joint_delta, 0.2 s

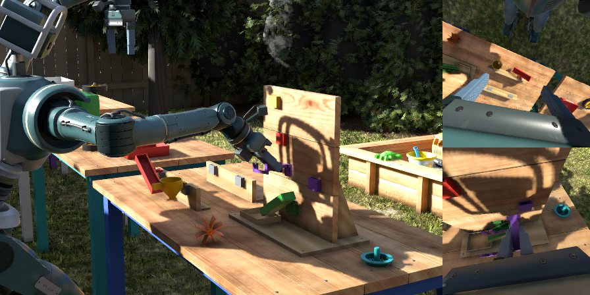R joints 89 95 -86 102 -110 50 21, 487 -569 209, 70 -20 -68, -17 -98 11, 13. L joints 155 3 -115 67 -24 104 -124, 352 -6 498, 0 0 -100, 0 100 0, 110. Torso joints 262. Base. Camera -640 -1830 594, 59 78 -19, 80 -60 -1

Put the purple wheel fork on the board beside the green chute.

R499505514449546500421487 B500500500
